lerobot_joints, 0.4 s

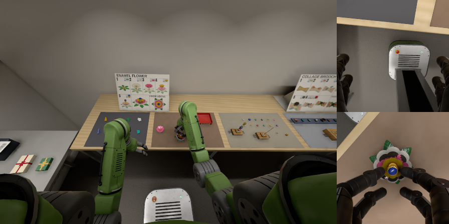R joints -10 0 31 85 112 157 77, 484 -130 43, 0 0 -100, 71 71 0, 22, tips 19 -19 147, 18 19 146, -18 18 146, -18 -18 146. L joints -3 -56 84 87 116 153 -151, 344 182 103, 0 0 -100, 0 -100 0, 126, tips 18 74 147, 18 -74 147, -18 -74 147, -18 74 147. Torso joints 763. Base. Camera 108 -5 742, 63 -4 -78, -6 -100 0
{"right_j1.pos": -9.5, "right_j2.pos": 0.5, "right_j3.pos": 30.5, "right_j4.pos": 85.0, "right_j5.pos": 112.1, "right_j6.pos": 157.1, "right_j7.pos": 76.8, "right_grip.pos": 17, "right_thumb_x.pos": 18.9, "right_thumb_y.pos": -18.6, "right_thumb_z.pos": 146.7, "right_index_x.pos": 18.4, "right_index_y.pos": 18.9, "right_index_z.pos": 146.4, "right_middle_x.pos": -18.4, "right_middle_y.pos": 18.4, "right_middle_z.pos": 146.3, "right_ring_x.pos": -18.4, "right_ring_y.pos": -18.2, "right_ring_z.pos": 146.4, "left_j1.pos": -3.4, "left_j2.pos": -56.1, "left_j3.pos": 83.6, "left_j4.pos": 87.1, "left_j5.pos": 115.9, "left_j6.pos": 152.7, "left_j7.pos": -150.6, "left_grip.pos": 100, "left_thumb_x.pos": 18.4, "left_thumb_y.pos": 74.0, "left_thumb_z.pos": 146.6, "left_index_x.pos": 18.4, "left_index_y.pos": -74.1, "left_index_z.pos": 146.5, "left_middle_x.pos": -18.4, "left_middle_y.pos": -74.1, "left_middle_z.pos": 146.5, "left_ring_x.pos": -18.4, "left_ring_y.pos": 74.1, "left_ring_z.pos": 146.5, "t1.pos": 763.2, "forward.pos": 0.0, "left.pos": 0.0, "turn_left.pos": 0.0}

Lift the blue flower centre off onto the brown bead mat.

{"right_j1.pos": -9.4, "right_j2.pos": 0.9, "right_j3.pos": 29.4, "right_j4.pos": 85.4, "right_j5.pos": 113.0, "right_j6.pos": 156.0, "right_j7.pos": 77.5, "right_grip.pos": 8, "right_thumb_x.pos": 18.9, "right_thumb_y.pos": -12.0, "right_thumb_z.pos": 146.8, "right_index_x.pos": 18.4, "right_index_y.pos": 13.9, "right_index_z.pos": 146.4, "right_middle_x.pos": -18.4, "right_middle_y.pos": 14.2, "right_middle_z.pos": 146.3, "right_ring_x.pos": -18.4, "right_ring_y.pos": -13.2, "right_ring_z.pos": 146.4, "left_j1.pos": -3.4, "left_j2.pos": -56.0, "left_j3.pos": 83.6, "left_j4.pos": 87.1, "left_j5.pos": 115.9, "left_j6.pos": 152.7, "left_j7.pos": -150.6, "left_grip.pos": 100, "left_thumb_x.pos": 18.4, "left_thumb_y.pos": 74.0, "left_thumb_z.pos": 146.6, "left_index_x.pos": 18.4, "left_index_y.pos": -74.1, "left_index_z.pos": 146.5, "left_middle_x.pos": -18.4, "left_middle_y.pos": -74.1, "left_middle_z.pos": 146.5, "left_ring_x.pos": -18.4, "left_ring_y.pos": 74.1, "left_ring_z.pos": 146.5, "t1.pos": 763.2, "forward.pos": 0.0, "left.pos": 0.0, "turn_left.pos": 0.0}
